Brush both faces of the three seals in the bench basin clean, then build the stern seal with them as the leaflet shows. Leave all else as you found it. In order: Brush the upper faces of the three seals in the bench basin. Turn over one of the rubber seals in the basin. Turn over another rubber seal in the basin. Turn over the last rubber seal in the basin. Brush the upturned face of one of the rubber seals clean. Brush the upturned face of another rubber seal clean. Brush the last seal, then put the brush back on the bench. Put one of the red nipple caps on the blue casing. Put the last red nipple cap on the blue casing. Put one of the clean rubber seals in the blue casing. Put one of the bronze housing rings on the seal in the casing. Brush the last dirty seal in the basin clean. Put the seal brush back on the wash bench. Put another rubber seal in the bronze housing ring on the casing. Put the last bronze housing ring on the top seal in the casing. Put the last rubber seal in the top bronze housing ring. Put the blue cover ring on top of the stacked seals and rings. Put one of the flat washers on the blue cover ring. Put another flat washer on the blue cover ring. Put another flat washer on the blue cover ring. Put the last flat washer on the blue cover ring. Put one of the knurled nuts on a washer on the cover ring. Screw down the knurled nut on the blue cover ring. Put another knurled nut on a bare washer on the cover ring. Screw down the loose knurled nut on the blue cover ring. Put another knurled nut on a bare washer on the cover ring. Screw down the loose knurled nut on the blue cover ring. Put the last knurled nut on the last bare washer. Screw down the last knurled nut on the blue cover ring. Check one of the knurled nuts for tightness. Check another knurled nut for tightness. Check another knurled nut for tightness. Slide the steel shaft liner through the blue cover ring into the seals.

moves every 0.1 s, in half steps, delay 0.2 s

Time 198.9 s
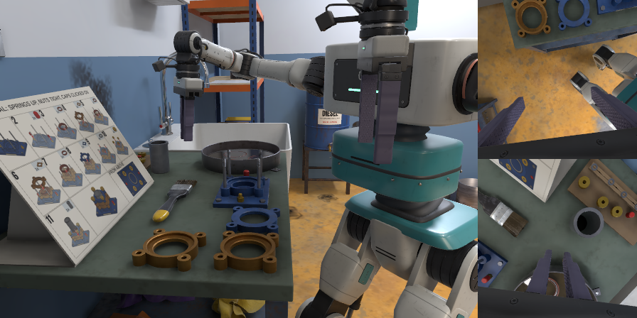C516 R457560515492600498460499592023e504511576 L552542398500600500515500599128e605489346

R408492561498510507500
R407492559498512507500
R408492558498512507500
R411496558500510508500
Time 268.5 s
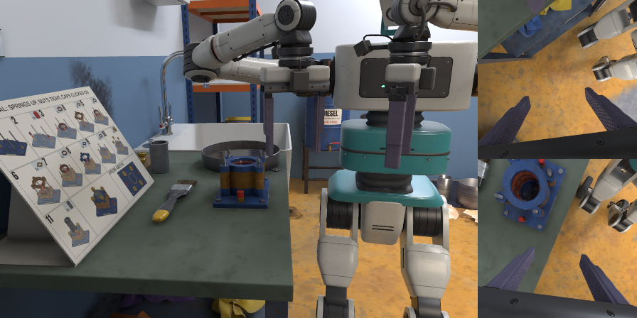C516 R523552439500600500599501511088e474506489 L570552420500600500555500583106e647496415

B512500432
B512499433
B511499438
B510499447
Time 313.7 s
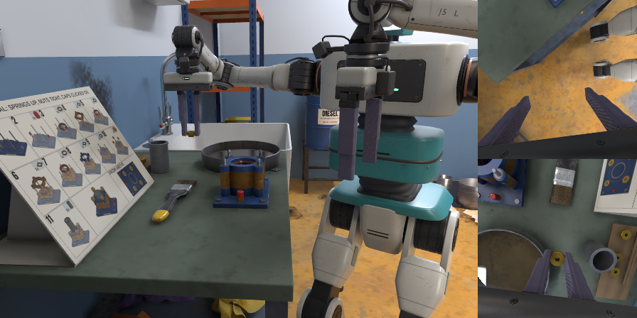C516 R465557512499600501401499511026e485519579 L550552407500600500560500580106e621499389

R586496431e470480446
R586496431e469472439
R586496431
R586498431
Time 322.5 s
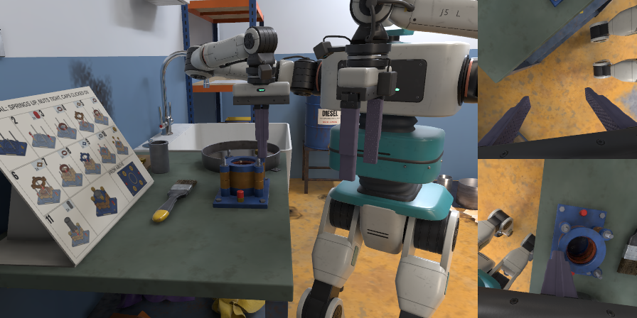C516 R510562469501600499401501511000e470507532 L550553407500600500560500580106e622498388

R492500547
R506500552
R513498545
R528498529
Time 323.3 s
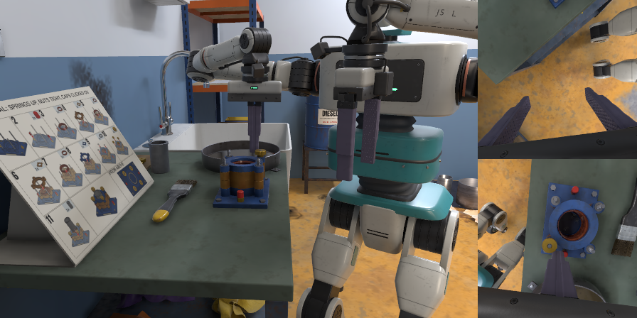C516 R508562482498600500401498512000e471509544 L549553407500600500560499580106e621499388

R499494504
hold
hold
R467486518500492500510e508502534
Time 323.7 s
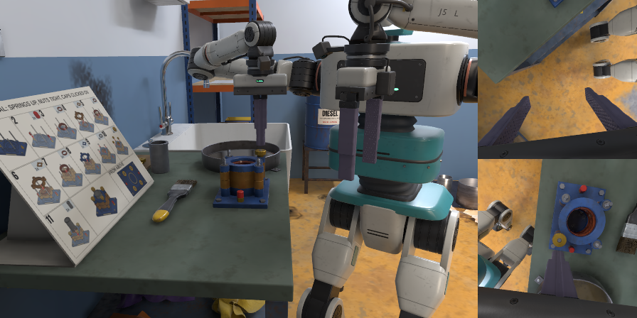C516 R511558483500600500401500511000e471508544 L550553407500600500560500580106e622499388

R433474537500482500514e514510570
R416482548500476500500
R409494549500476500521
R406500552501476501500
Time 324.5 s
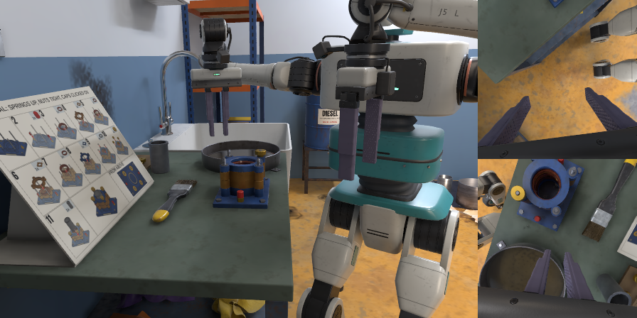C516 R481554499501600499402501482026e478515568 L550553407500600500560500580106e622498388

R406512549500476503503
R407512551501476501500
R406512552503474503504
R404512551501474504500
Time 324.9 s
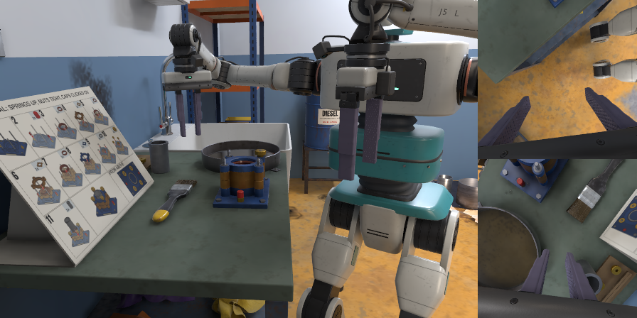C516 R460557511501600499407501464032e483518576 L550553407500600500560500580106e622498388

R406512549500474503503
R406512549500476503500
R406514549500476503503
R406518549501474504500
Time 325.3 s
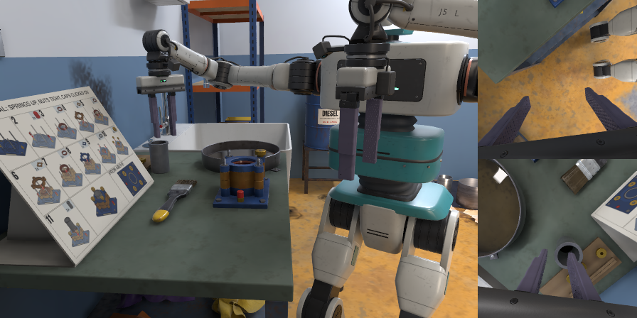C516 R440559522501600499416501446039e484518577 L550553407500600500560500580106e622498388

R413528545503476503500
R440558530501484501500
R469580514
R487556504501498504500
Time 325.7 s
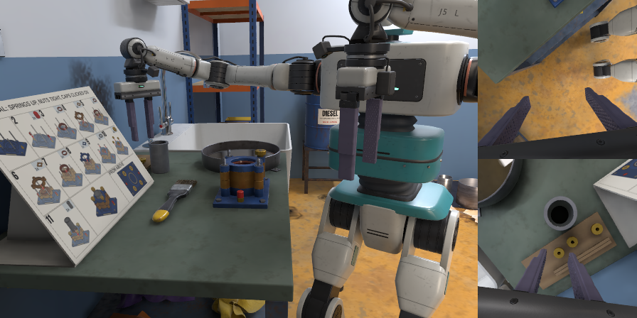C516 R421565533501600499426501432042e481518573 L550553407500600500560500580106e622498388

R497520500
hold
hold
hold
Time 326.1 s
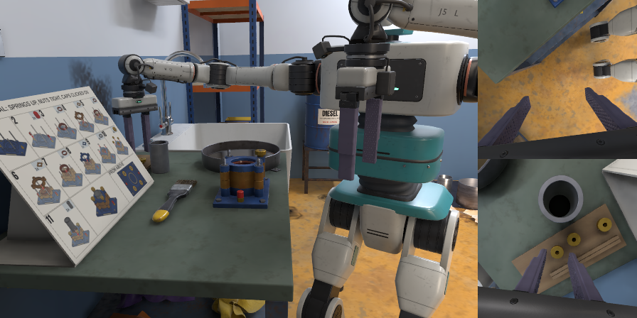C516 R419575534500600500428500431042e481518574 L550553407500600500560500580106e621498388

hold
R500526500
R501548501
R501538501
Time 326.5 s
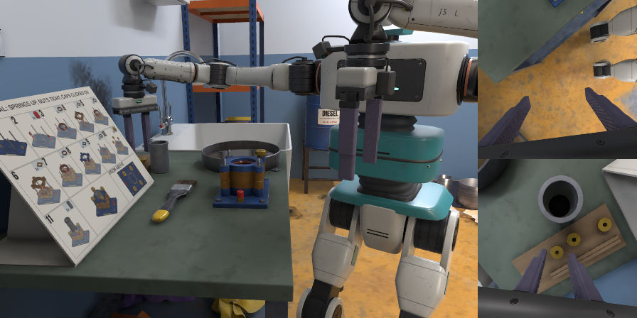C516 R419575534500600500428500431042e481518574 L550553407500600500560500580106e621498388

R501516499
hold
hold
R500500500500500500460
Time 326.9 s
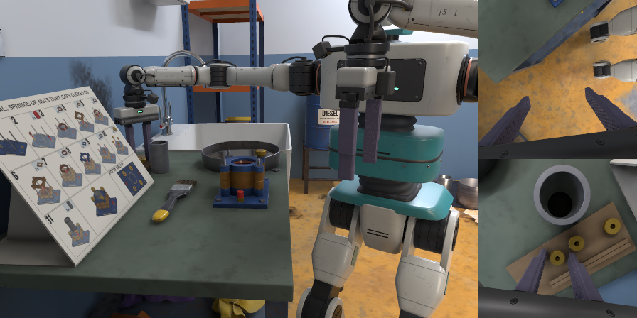C516 R419582534500600500428500431042e482519575 L550553407500600500560500580106e621498388

R501500501500500500460
R501500501500500500460
R500500500500500500460
hold
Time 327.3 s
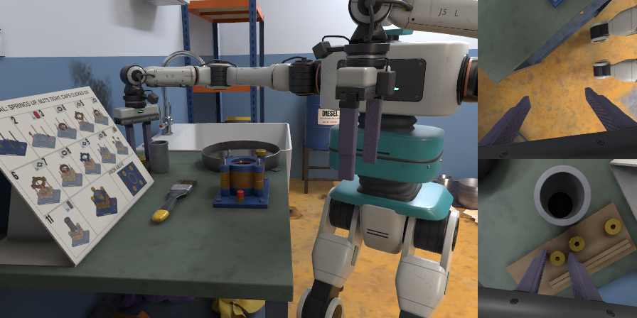C516 R419582534500600500428500431029e482519575 L550553407500600500560500580106e621498388

hold
hold
hold
hold
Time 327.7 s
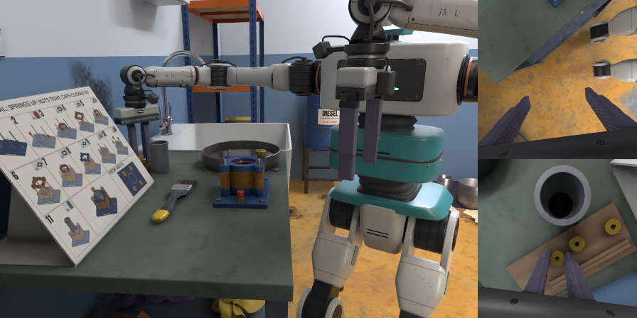C516 R419582534500600500428500431027e482519575 L550553407500600500560500580106e621498388

hold
R500458500
R501416499
R514404489
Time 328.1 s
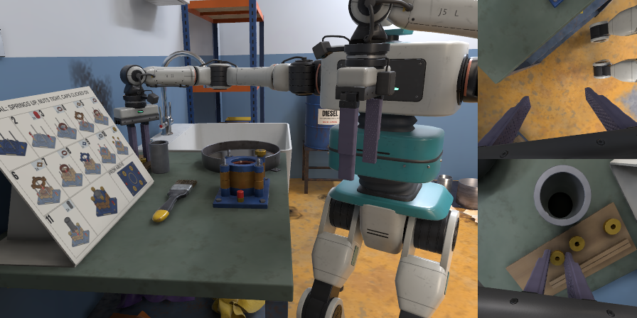C516 R419582534500600500428500431027e482519575 L550553407500600500560500580106e621498388

R532416475
R550438460
R566458447
R572466442
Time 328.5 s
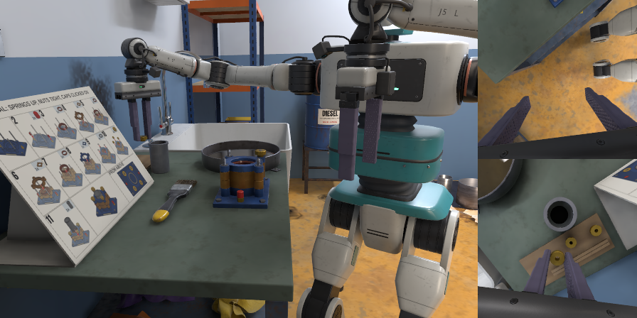C516 R424562530499600500428499431027e481518573 L550553407500600500560500580106e621498388

R572468445
R562476452
R552482458
R547486463
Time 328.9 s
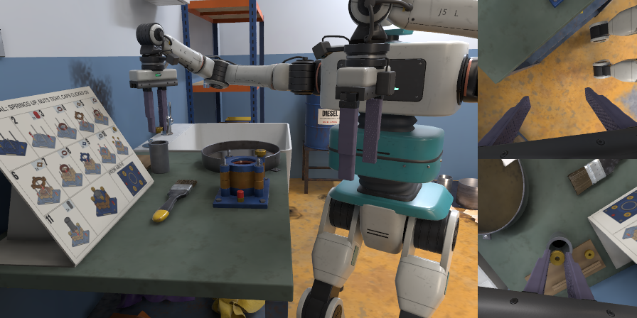C516 R439554518499600500428499431027e481517573 L550553407500600500560500580106e621498388

R556490457
R569496445e492490486 Le499500501
R576502438
R577504439
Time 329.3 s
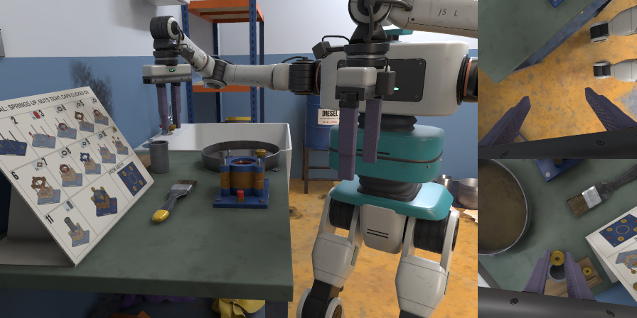C516 R451551509499600500428500431027e479517571 L550553407500600500560500580106e621498388

R577510439
R577510439
R577510439
R579510438e482484450
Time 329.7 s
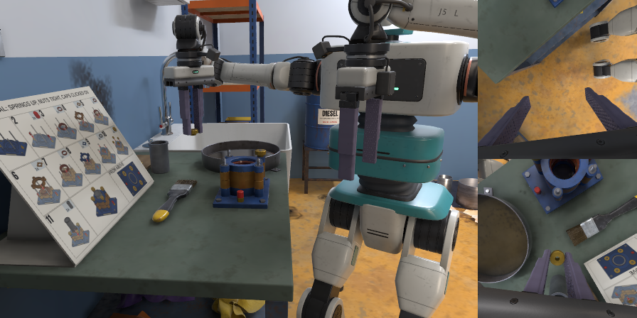C516 R468553495499600500428500431027e476515565 L550553407500600500560500580106e621498388

R579510438
R577508439
R553510457
R520510483
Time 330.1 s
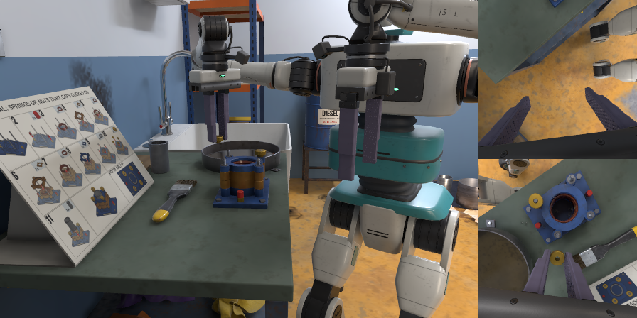C516 R486555481499600500428500431027e472511553 L550553407500600500560500580106e621499388

R501508499
R499502501
hold
hold
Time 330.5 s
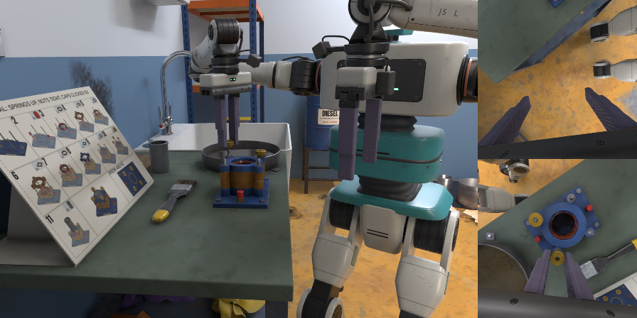C516 R490557478500600500428500431027e471511547 L550552407500600500560500580106e621498388

R500500500
R500502500
R500504500
R500506500
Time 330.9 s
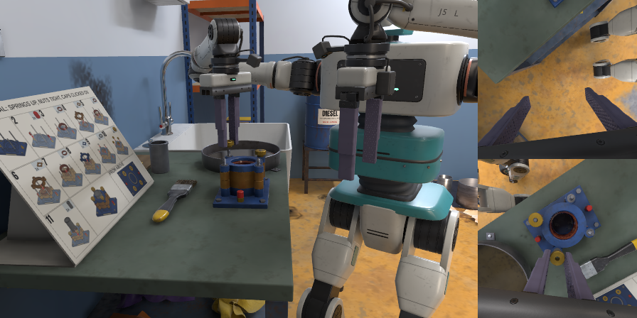C516 R490557477500600500428500431027e471511547 L550553407500600500560500580106e621499388

R500510500
R500512500
R500512500
R500510500
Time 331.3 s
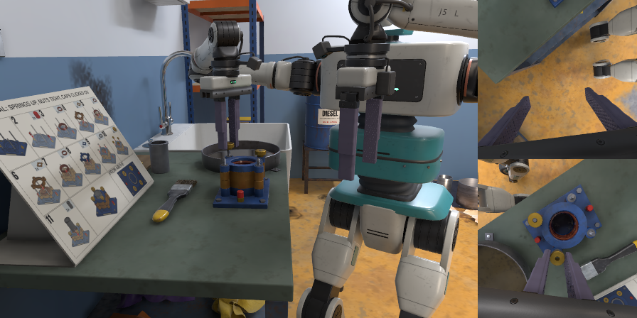C516 R490558477500600500428500431027e471511547 L550553407500600500560500580106e621499388

R500510500
R500510500
R500508500
hold
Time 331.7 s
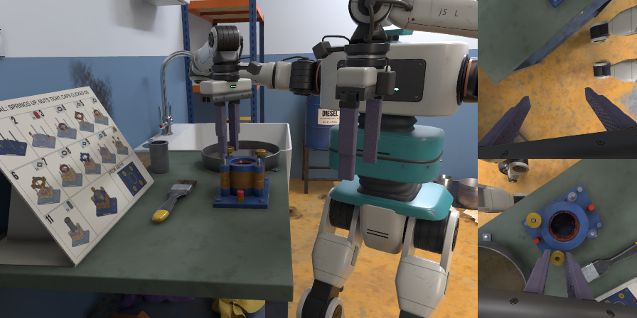C516 R490561477500600500428500431027e471512547 L550553407500600500560500580106e621499388

hold
R500502500500500500510
R500502500500500500507
hold
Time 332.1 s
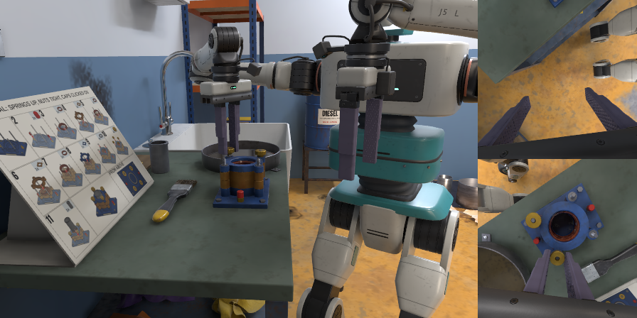C516 R490561477500600500428500431027e471512548 L550553407500600500560500580106e621499388

hold
hold
hold
R501500499
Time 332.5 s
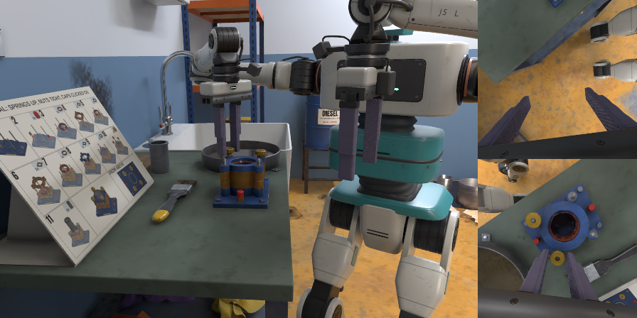C516 R490561477500600500428500431034e471512548 L550553407500600500560500580106e621499388

R509502492
R514504483
R523502475
R525500474
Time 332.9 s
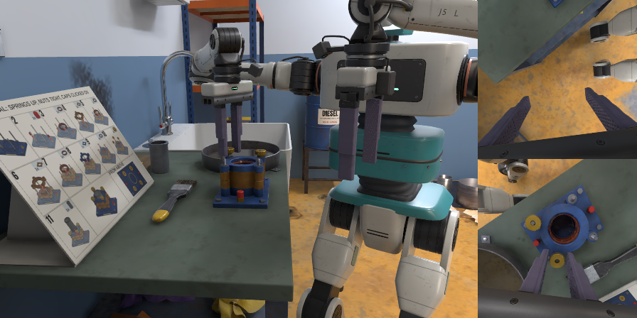C516 R492562476500600500428500431034e471512547 L550552407500600500560500580106e621499388

R516500485
hold
hold
R500500500500500500466
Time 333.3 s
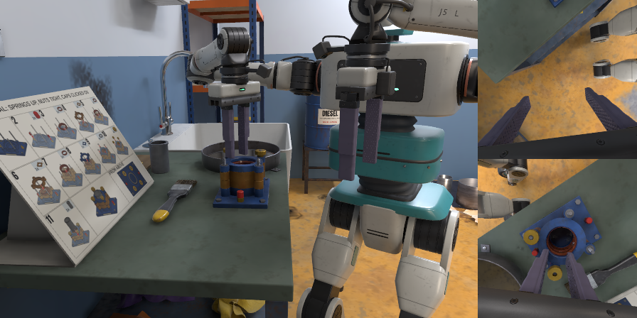C516 R496562472500600500428500431034e470511540 L550553407500600500560500580106e621499388

hold
hold
hold
hold
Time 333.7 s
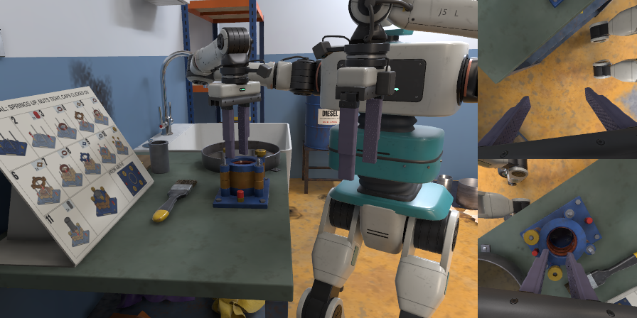C516 R496562472500600500428500431030e470511540 L550553407500600500560500580106e621499388

hold
hold
R499500501
R492500500
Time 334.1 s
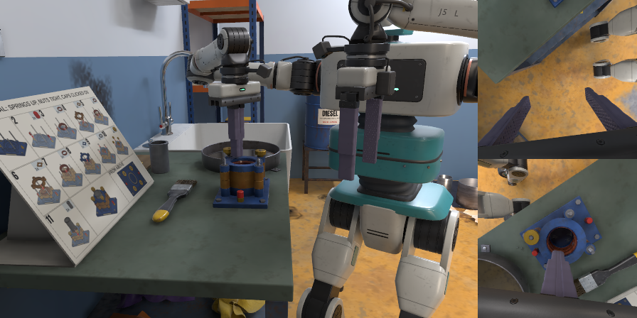C516 R496562472500600500428500431000e470511540 L550553407500600500560500580106e621499388

R475500494
R462500492
R459500506
R460500528
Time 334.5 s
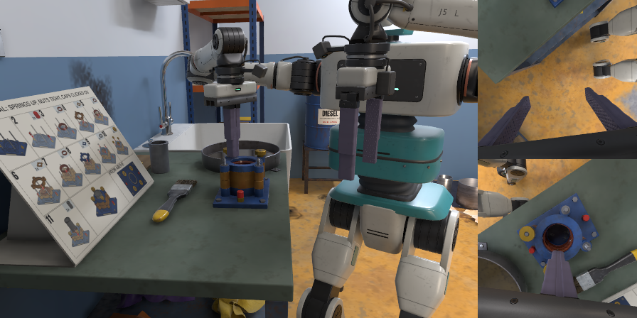C516 R492562471500600500428500431000e470512541 L550553407500600500560500580106e621499388

R467500540
R479500542
R502500542
R525500540
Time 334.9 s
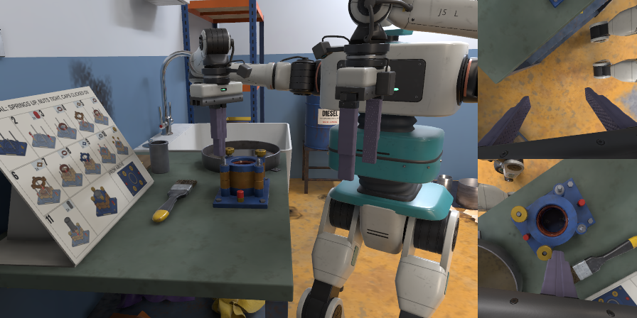C516 R484562476500600499427499431000e471513547 L550553407500600500560500580106e621499388

R538500533
R541498519e504492513
R541498496
R540498475
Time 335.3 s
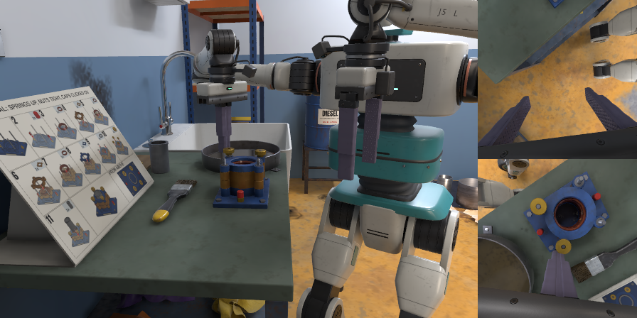C516 R488562484499600500427499431000e472514554 L550552407500600500560500580106e621499388

R535498461
R522498457
R499498456
R475498457
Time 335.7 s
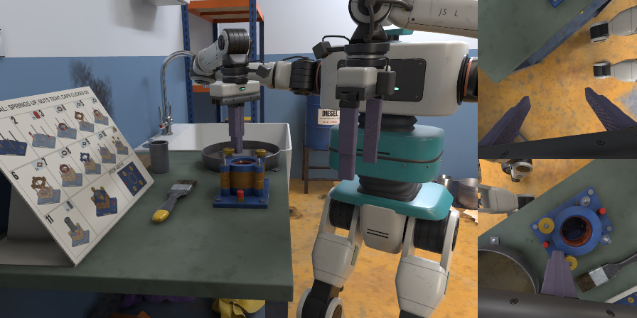C516 R497562480500600501428501431000e471512548 L550552407500600500560500580106e621498388

R460498464
R456498481
R457500505
R459500526
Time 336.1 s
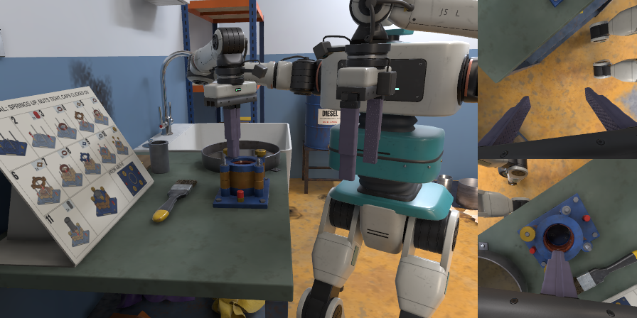C516 R492562471501600500428501431000e470511541 L550553407500600500560500580106e622498388

R465500539
R479500542
R502498542
R525498540
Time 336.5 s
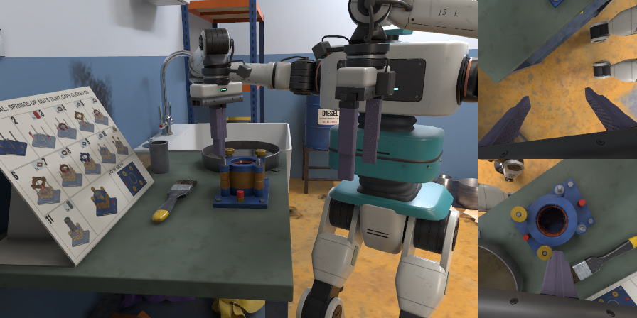C516 R484562476500600499427499431000e471513547 L550553407500600500560500580106e621498388

R538498533
R541498519
R541498496
R540498475
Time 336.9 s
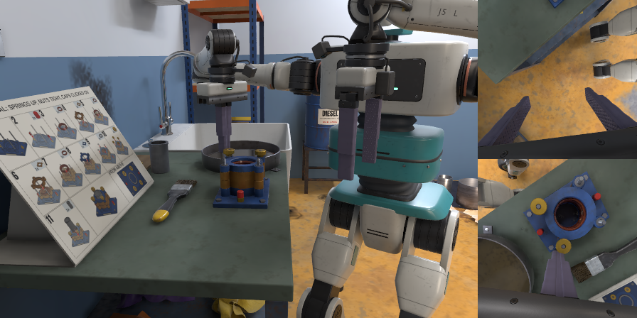C516 R489562484499600500427499431000e472514554 L550553407500600500560500580106e621498388

R535498461e489488460
R522498457e491488459
R498498458e494494465
R475498457e495498474
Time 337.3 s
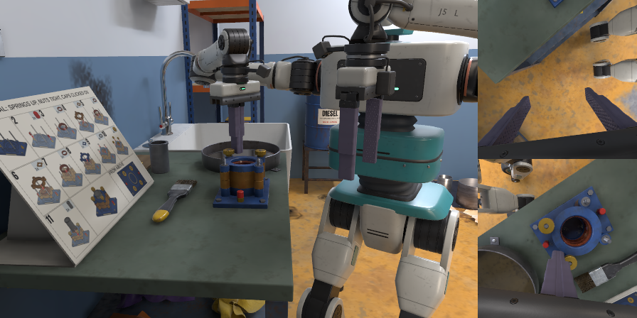C516 R497562480500600501428501431000e471512548 L550552407500600500560500580106e621498388

R460498464e497496483
R456500481
R457500505
R459500526
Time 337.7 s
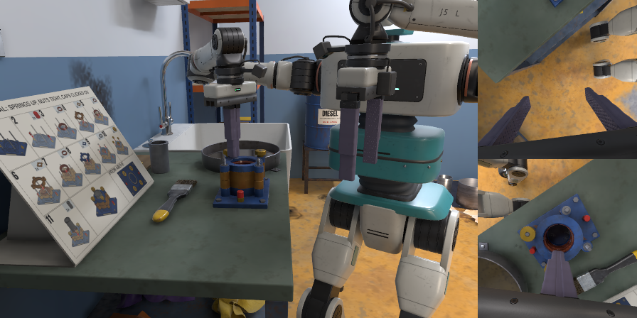C516 R493562471501600500428501431000e470511541 L550553407500600500560500580106e622498388

R465500539
R478500541
R501500544
R515496547
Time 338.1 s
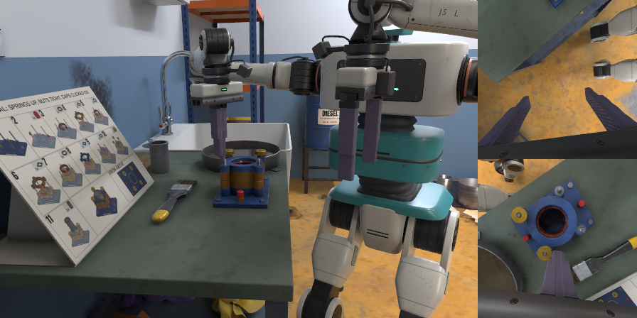C516 R485562475500600499428499431000e471512547 L550553407500600500560500580106e621498388

R515482541
R514472534
hold
R497498500
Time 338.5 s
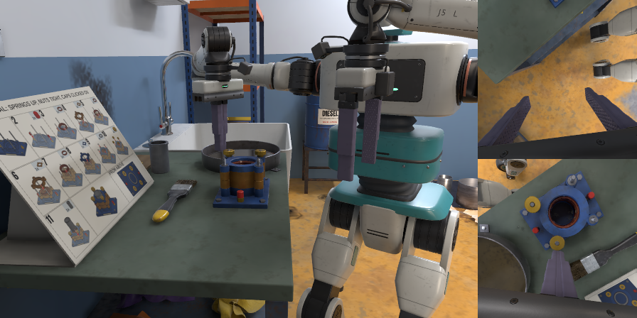C516 R486559482499600499427499431000e472513553 L550552407500600500560500580106e621499388

hold
hold
R467486521500504500510
R431474541500510500512
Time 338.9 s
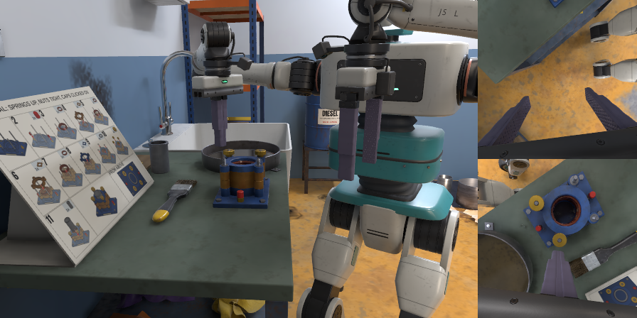C516 R485558483500600500428500431000e472513554 L550553407500600500560500580106e621499388

R416480551500512500500
R410494554500514500519
R407500556500514500500
R407502556501514501506
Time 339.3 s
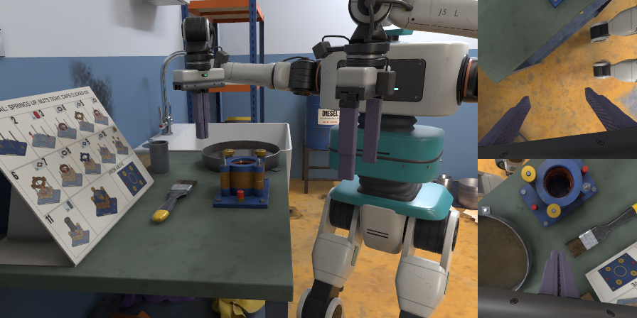C516 R471554492500600500423500436013e475514560 L550552407500600500560500580106e621499388

R406500555501514501500
R406500555500514503507
R407502556500514503500
R407502556501514501506
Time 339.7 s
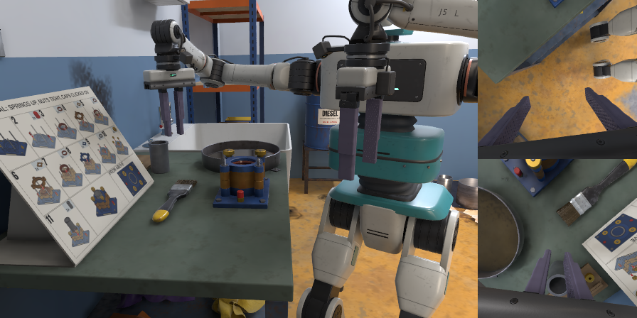C516 R450554504501600499416501445032e478516567 L550553407500600500560500580106e622499388

R406500555501514501500
R409504552501514504504
R423530544501512504500
R443562533503508503500
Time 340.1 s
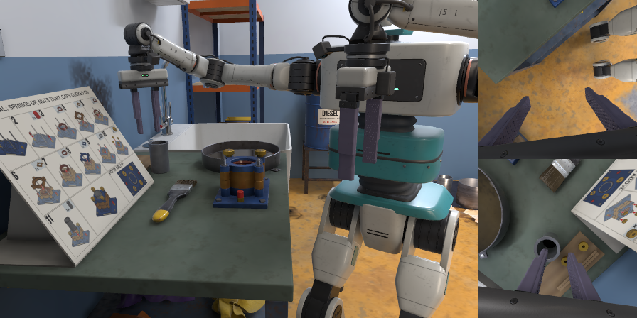C516 R430555517502600499411501455042e478516567 L550553407500600500560500580106e622499388

R466588516
R487594504500502503500
R500560500
R501520499
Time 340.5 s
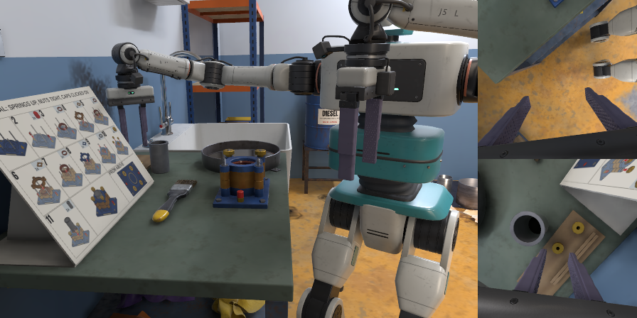C516 R419570523501600501409501459042e477518566 L550553407500600500560500580106e622499388

hold
hold
hold
hold
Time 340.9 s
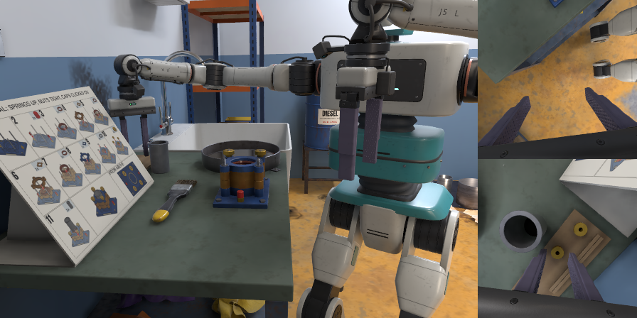C516 R419575523500600500409500460042e478519568 L550553407500600500560500580106e621498388

R500526500
R500548500
R500538503
R500516500
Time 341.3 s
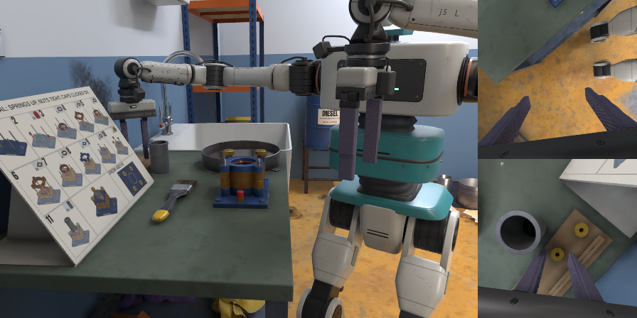C516 R419578523500600500408500460042e478519568 L550553407500600500560500580106e621498388

hold
hold
R500500500500500500460
R500500500500500500460
